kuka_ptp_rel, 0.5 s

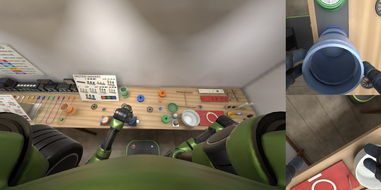R joints 59 -14 125 -34 -89 -126, 190 -520 213, 0 0 -100, 48 88 0, 88, tips 0 -53 145, 12 52 147, -12 52 147. L joints -24 -24 127 -9 -64 -165, 355 117 178, 0 0 -100, 98 -18 0, 76, tips 0 47 145, 12 -47 147, -12 -46 147. Torso joints 829. Base. Camera 98 -1 968, 51 0 -86, 0 -100 0

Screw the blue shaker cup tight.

R: GRIP(88.6)
L: PTP_REL {A1 -9.02, A2 8.19, A3 -5.94, A4 -25.94, A5 -31.73, A6 53.56}
L: GRIP(87.0)
L: SET_thumb({thumb_x 0.0, thumb_y 5.2, thumb_z -0.1})
L: SET_index({index_x 0.0, index_y -2.2, index_z 0.0})
L: SET_middle({middle_x 0.0, middle_y -3.6, middle_z 0.0})
